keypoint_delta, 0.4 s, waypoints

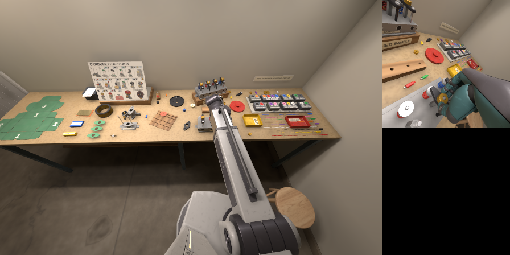R 219 705 595, -1 100 0, 91 1 41, 17, tips 15 31 121, 23 63 123, 6 62 123, -8 28 65, -17 31 56. Base. Camera 1678, 0 82 58, 100 0 0

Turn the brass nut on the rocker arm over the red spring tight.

R499500501515501523488500475t502518493i499490498m500490496r500500499l500500501 B500500500
